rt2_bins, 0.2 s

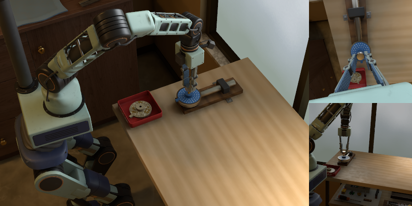R 490 -60 915, 0 0 -100, 24 -97 0, 28. Camera -55 -1313 2273, 21 65 -73, 94 -34 -4

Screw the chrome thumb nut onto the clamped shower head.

0 128 128 126 128 128 128 221
